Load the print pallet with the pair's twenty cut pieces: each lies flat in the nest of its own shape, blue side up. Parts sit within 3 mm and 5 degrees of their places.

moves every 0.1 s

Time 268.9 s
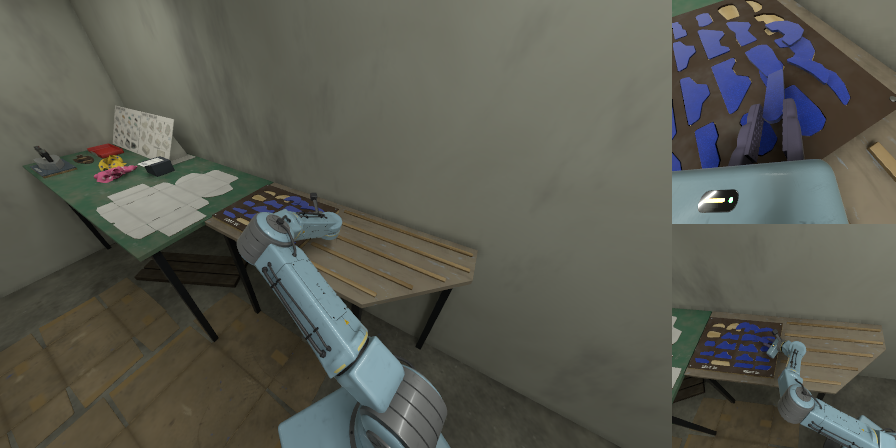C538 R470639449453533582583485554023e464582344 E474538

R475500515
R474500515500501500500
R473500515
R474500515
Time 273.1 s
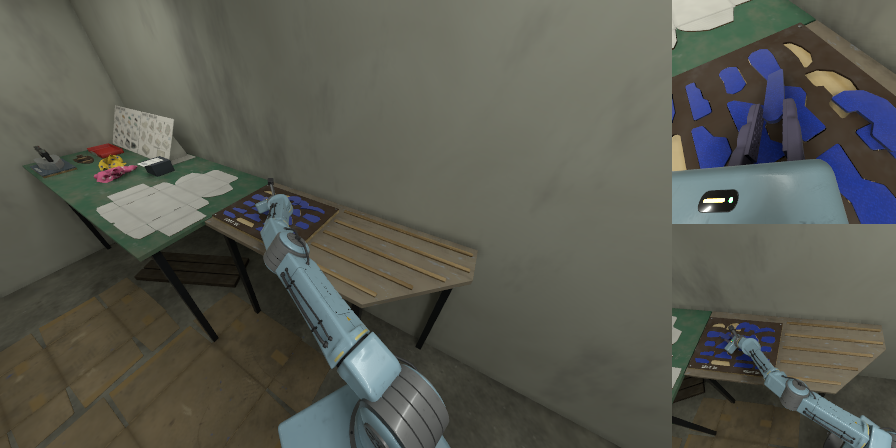C538 R424637477454533583584485552023e469607357 E474538

R520499499500497500500
R532501499500495499500
R542499499499493499500
R550499499499491500500
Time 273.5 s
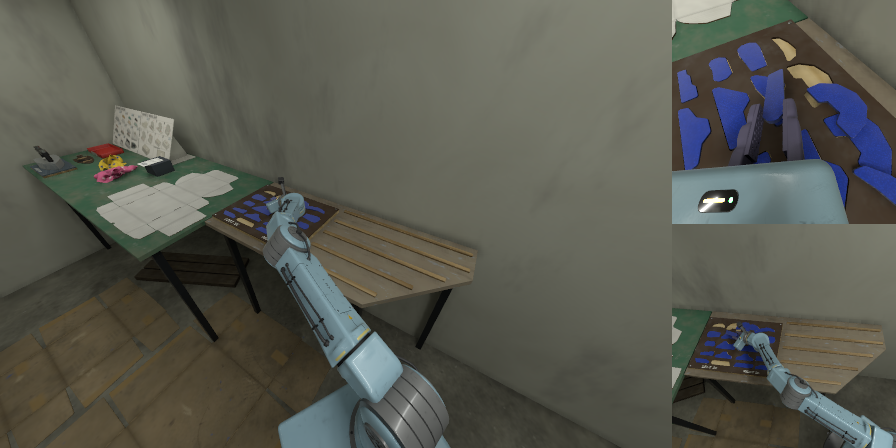C538 R437636477449534579580485558023e471600357 E474538

R554500499499491500500
R555500499500491500500
R554500499500491500500
R550500500500491501500
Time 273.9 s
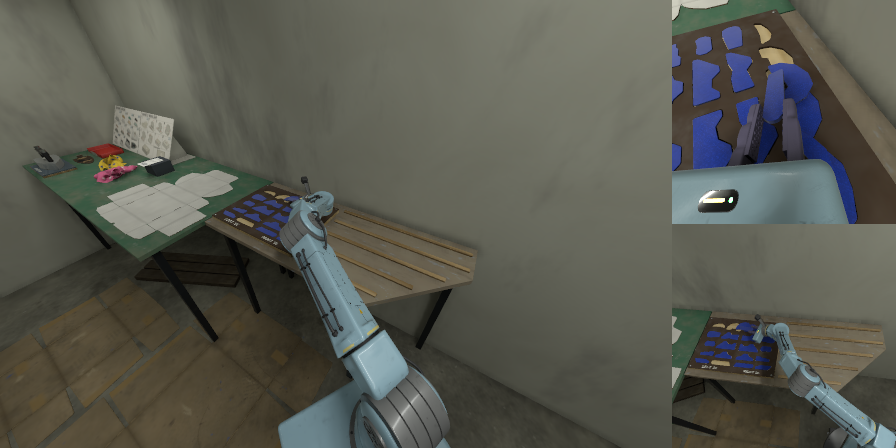C538 R460636476439534572571485568023e483593363 E474538

R542500499500492501500
R533500500500494500500
R522500500500496500500
R511501500
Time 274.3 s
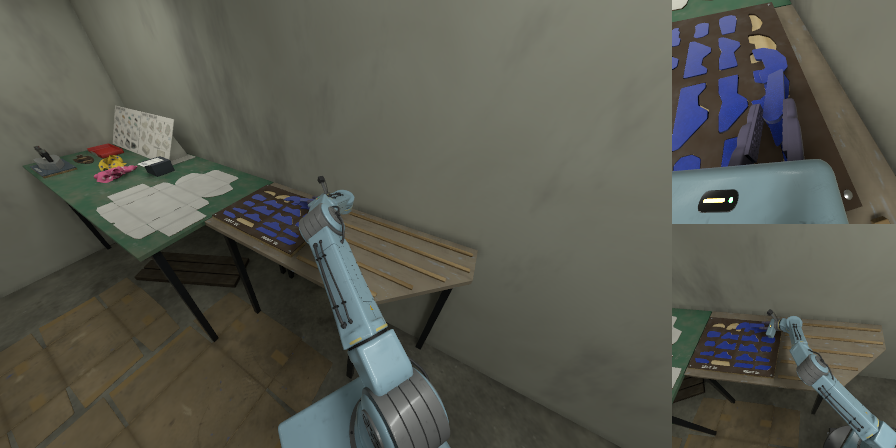C538 R474636476433533566565485574023e493591368 E474538

hold
hold
R500500500
hold
R499503500500501500500
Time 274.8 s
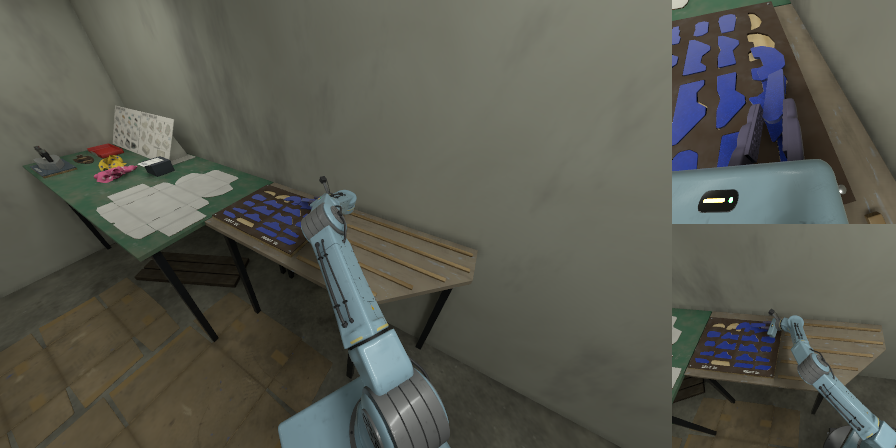C538 R476636476432533566565485575023e494591368 E474538

R498506500
R498506500
R497504501
R495502502
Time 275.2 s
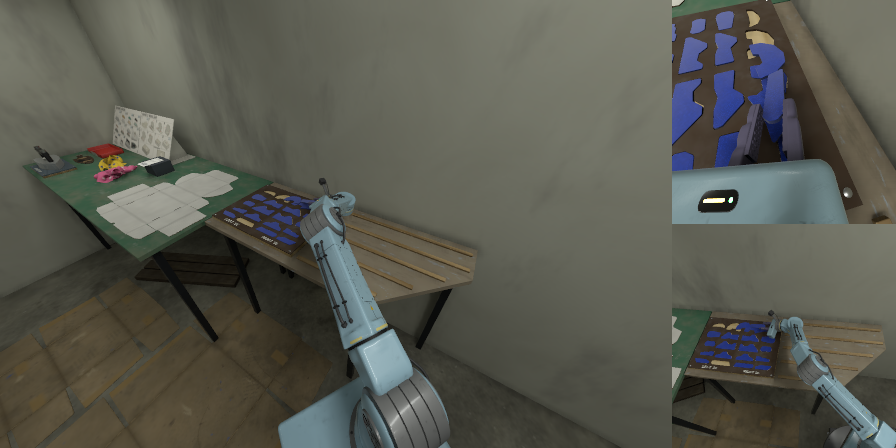C538 R475638476433533566565485574023e493593368 E474538

R494501502500501500500
R493499501500502500500
R492499501500502500500
R493500501500502500500
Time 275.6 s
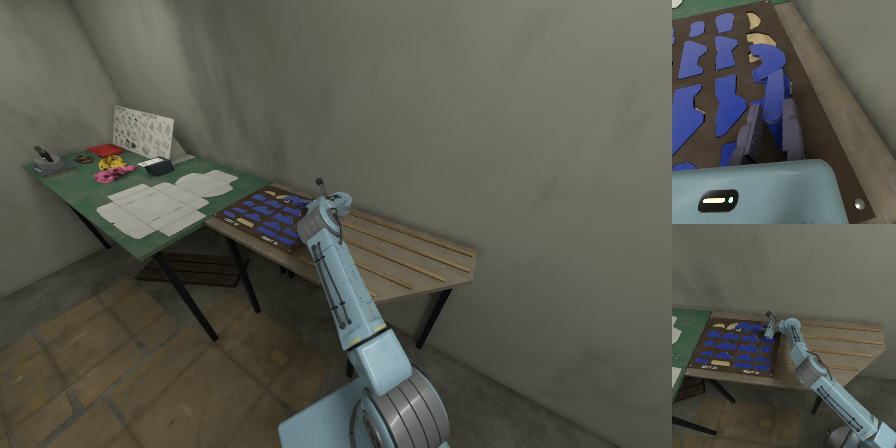C538 R472638477434533567567485573023e491593367 E474538

R495501500500502500500
hold
hold
hold
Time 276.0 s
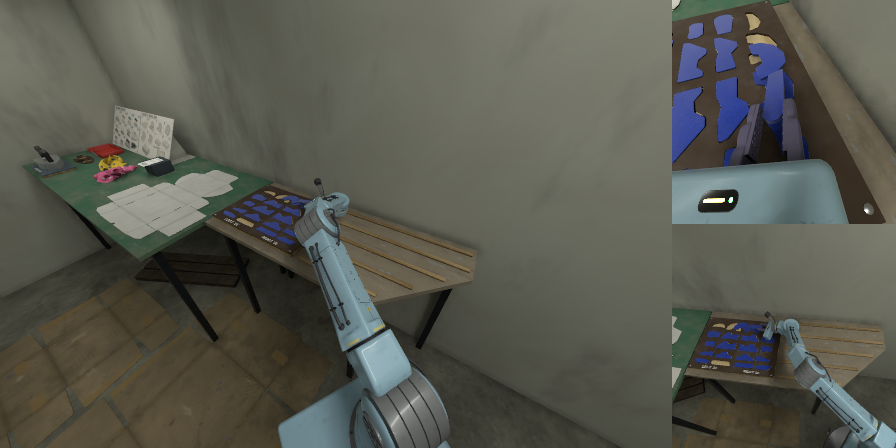C538 R470638477435533569568485572023e490593367 E474538

R500499500
hold
hold
hold
R499499502500499500500
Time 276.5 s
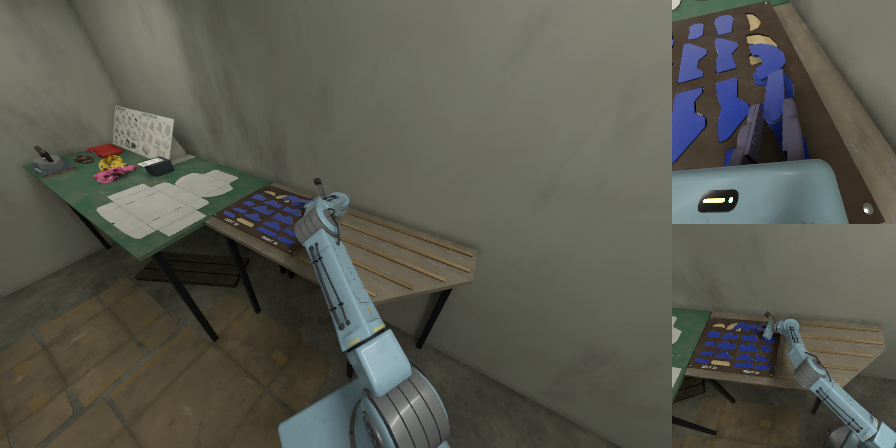C538 R470638477435533569568485572023e490593367 E474538

R497499502500497500500
R494501501500499500500
R491501500500503500500
R491500499500504500500
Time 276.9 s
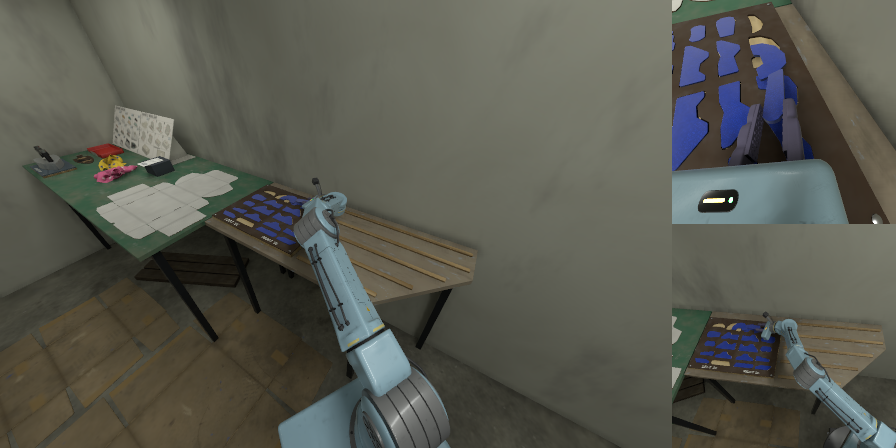C538 R468638477435533569568485572023e489594367 E474538

R495500499500504500500
hold
R498500500
hold
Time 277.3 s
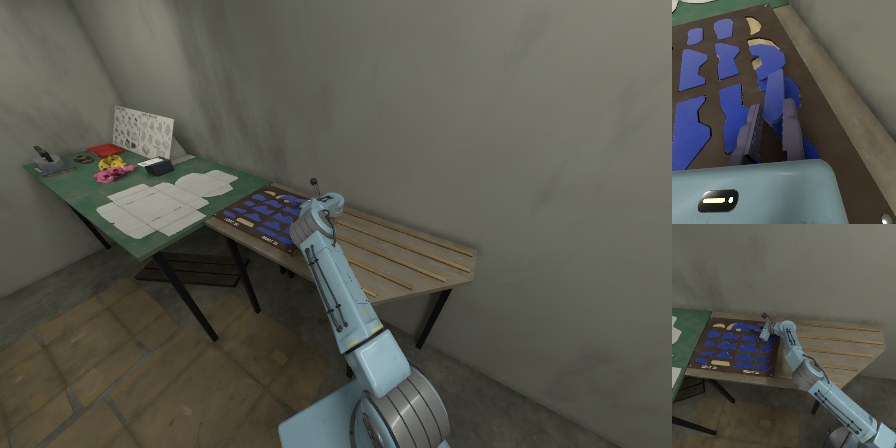C538 R466638477437533571571485569023e487594365 E474538

R500500500
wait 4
R500501500
hold
hold
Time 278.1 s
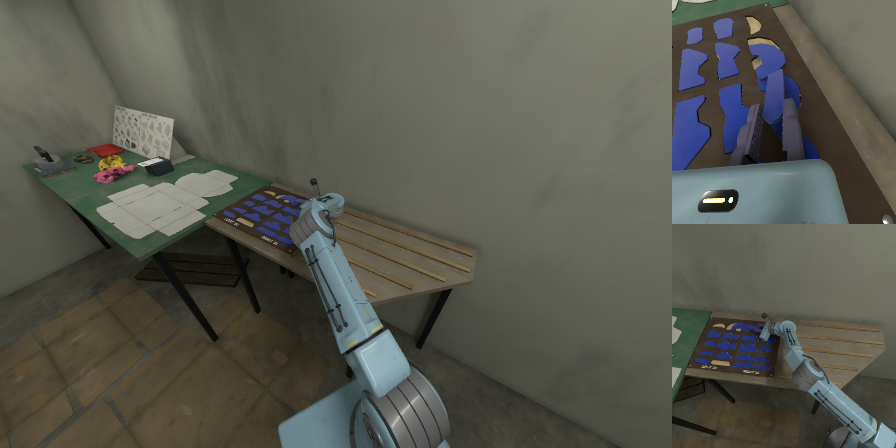C538 R466638477437533571571485569023e487594365 E474538

hold
R500500503500496500500
R499500505500493500500
R495501503500498500500
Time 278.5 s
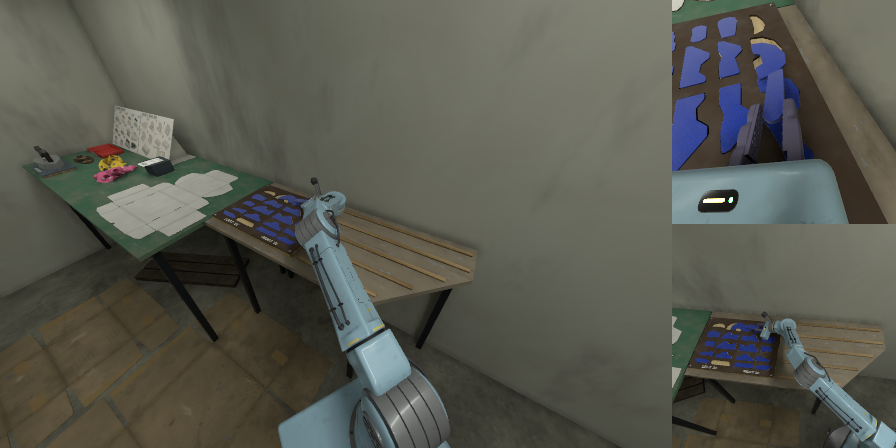C538 R466639478434533567567485573023e489596367 E474538

R490501499500506500500
R488500496500510500500
R491500497500510500500
R495500498500506500500
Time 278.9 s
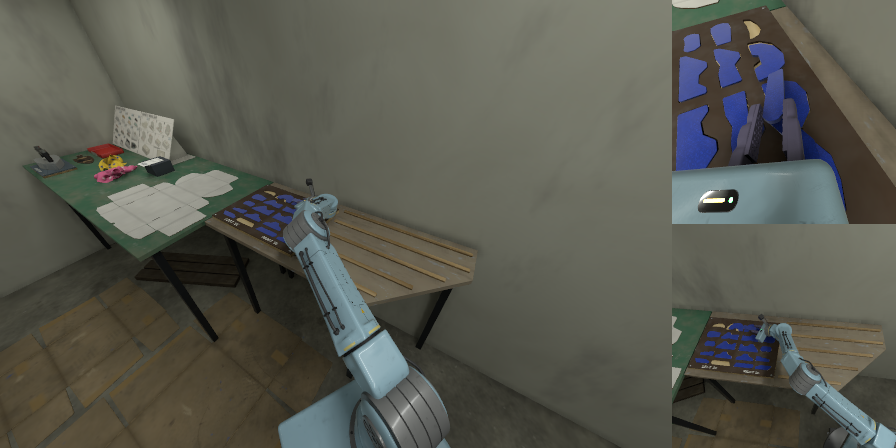C538 R462639477442533575575485564023e483594363 E474538

hold
hold
hold
R497500501500502499500
R495499502500504499500
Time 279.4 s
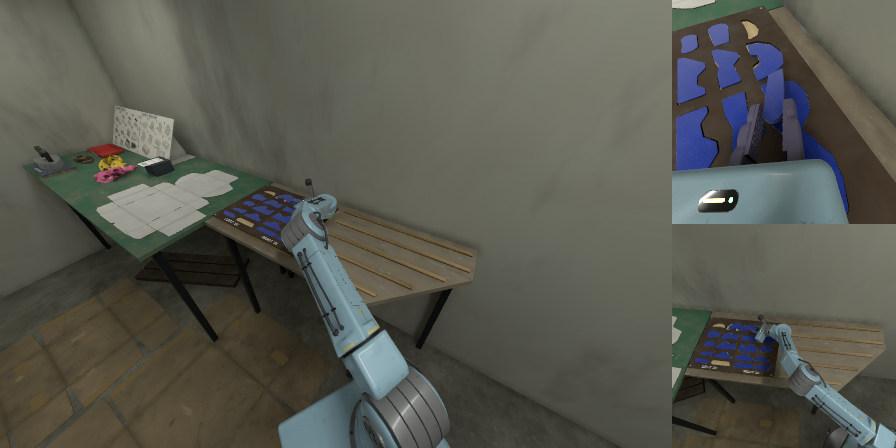C538 R462639477443533576576485563023e481594362 E474538

R494500505500502500500
R496500507499499500500
R497501507500497500500
R498499505
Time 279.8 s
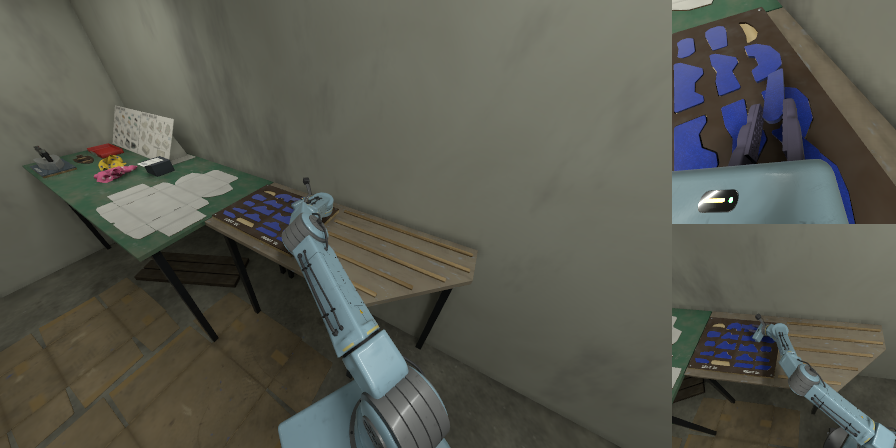C538 R459638480444533576576485563023e482597364 E474538

R499500503500499500500
hold
hold
hold
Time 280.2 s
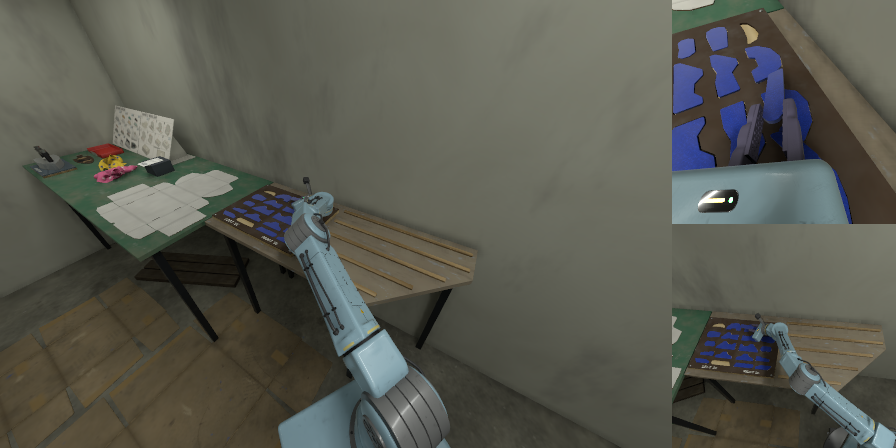C538 R459638481444533575576485563023e483597364 E474538

R498500495500503500500
R496500490500505500500
R495499492500504500500
R497500499
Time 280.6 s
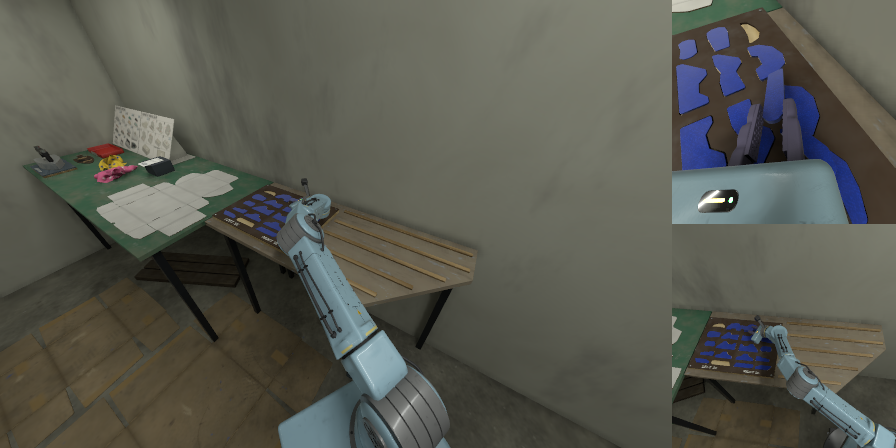C538 R458638478447533578579485560023e479595361 E474538

hold
hold
hold
R501495500
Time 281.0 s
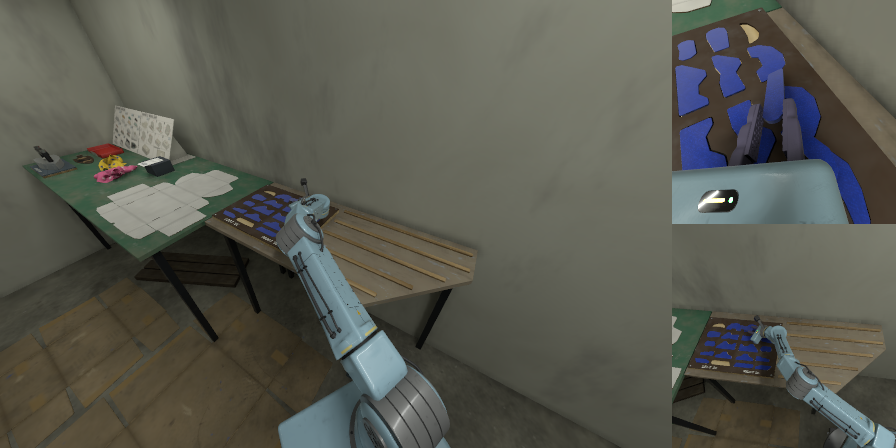C538 R457638478447533578579485560023e479595361 E474538

R503491498
R510493492500501501500
R517499486500502502500e495487493
R528501478499503504500e495482490
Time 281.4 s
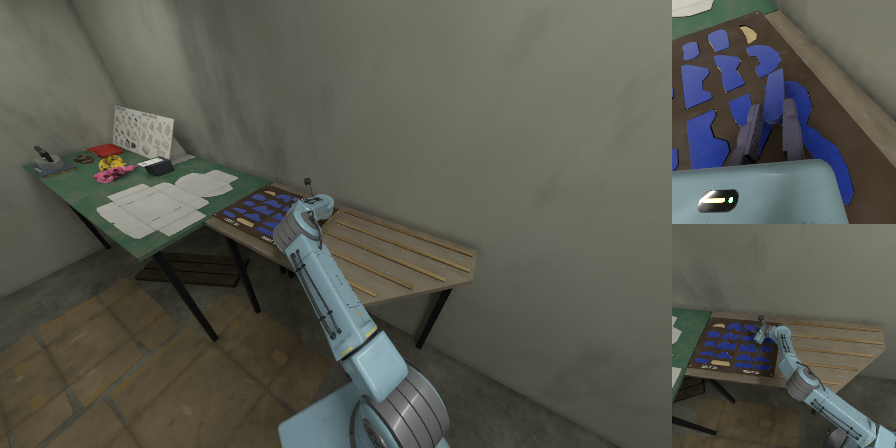C538 R462636475448533579580486558023e478591359 E474538

R536502471499504505500e498476489
R543502466500505506500
R544502465500505506500
R541502467499505506500
